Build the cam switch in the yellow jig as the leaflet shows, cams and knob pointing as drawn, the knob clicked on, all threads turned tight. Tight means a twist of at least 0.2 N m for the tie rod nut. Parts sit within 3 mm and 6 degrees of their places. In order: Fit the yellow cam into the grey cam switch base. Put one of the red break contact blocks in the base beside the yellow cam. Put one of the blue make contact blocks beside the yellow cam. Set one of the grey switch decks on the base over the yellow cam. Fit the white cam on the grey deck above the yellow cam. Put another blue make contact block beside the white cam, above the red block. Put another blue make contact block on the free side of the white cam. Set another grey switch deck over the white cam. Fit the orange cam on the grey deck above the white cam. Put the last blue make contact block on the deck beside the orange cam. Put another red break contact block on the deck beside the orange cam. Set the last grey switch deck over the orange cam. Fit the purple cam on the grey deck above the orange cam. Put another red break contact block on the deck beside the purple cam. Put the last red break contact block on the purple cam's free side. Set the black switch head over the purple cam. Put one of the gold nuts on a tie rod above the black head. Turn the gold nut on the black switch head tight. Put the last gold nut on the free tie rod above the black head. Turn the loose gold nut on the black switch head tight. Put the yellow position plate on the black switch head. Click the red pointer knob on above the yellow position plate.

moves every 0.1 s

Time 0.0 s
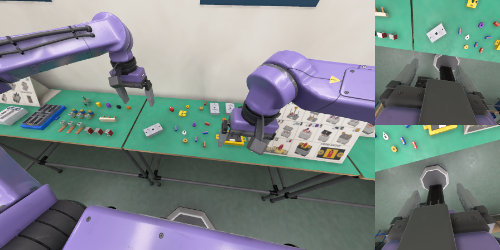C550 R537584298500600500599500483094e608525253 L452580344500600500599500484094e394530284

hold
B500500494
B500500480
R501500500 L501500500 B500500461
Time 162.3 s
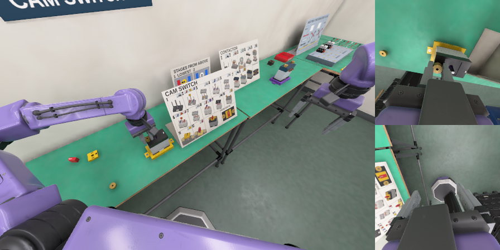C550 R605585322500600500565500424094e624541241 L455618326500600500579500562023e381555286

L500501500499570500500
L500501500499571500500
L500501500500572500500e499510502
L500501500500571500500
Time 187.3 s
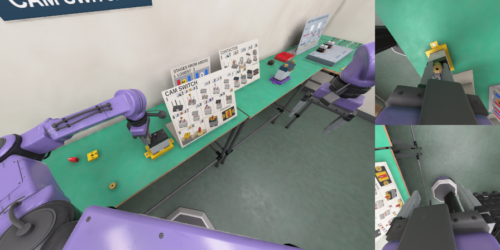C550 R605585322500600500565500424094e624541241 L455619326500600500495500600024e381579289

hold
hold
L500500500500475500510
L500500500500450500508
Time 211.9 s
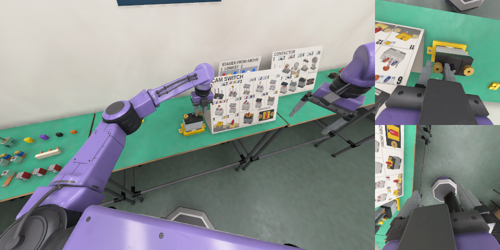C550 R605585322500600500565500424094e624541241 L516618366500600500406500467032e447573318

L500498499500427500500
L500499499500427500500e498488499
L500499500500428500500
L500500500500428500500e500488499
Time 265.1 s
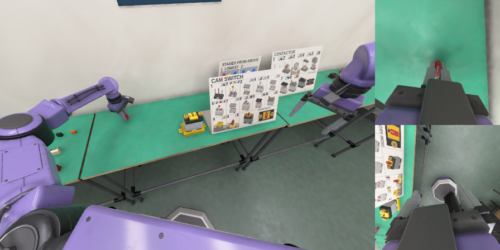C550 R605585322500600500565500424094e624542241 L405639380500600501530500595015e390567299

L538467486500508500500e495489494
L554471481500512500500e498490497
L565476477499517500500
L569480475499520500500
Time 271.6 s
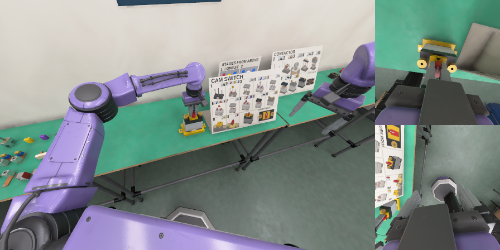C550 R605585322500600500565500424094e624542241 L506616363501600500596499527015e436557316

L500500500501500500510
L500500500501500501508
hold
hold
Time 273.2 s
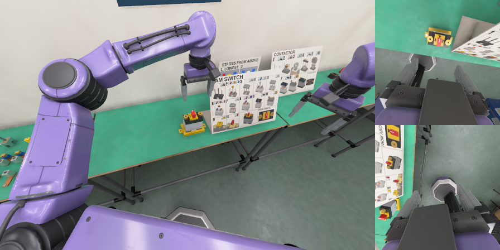C550 R605585322500600500565500424094e624542241 L509581354500600501596500527094e438540310

hold
hold
hold
hold
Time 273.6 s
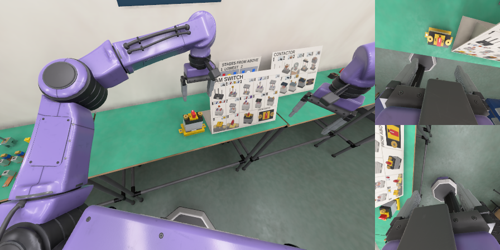C550 R605585322500600500565500424094e624542241 L509581354500600501596500527094e438540310

hold
hold
hold
hold
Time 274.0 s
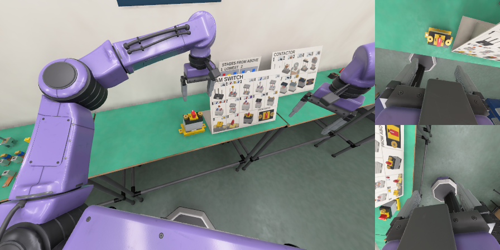C550 R605585322500600500565500424094e624542241 L509581354500600501596500527094e438540310

done
